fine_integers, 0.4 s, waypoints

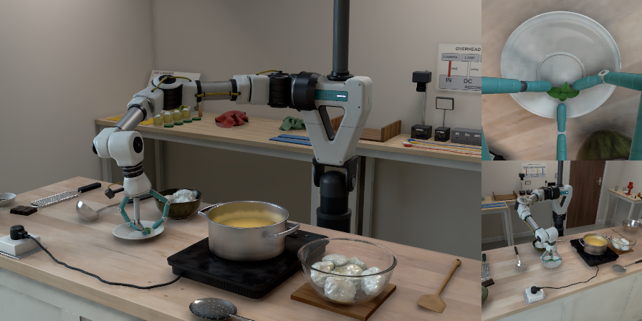R 580 -359 -12, -15 9 -99, -86 -50 8, 37, tips 0 -24 167, 22 12 168, -22 12 168. Base. Camera 1867 721 646, -83 -49 -25, -51 86 -1
57950,-35902,-1187,-27098,15635,2677,3695,0,-2412,16692,2244,1243,16754,-2170,1212,16750,0,0,0

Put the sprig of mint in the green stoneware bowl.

60470,-37141,-1515,-27243,15720,7,3560,0,-2312,16692,2144,1243,16654,-2070,1212,16650,-4,-4,-1
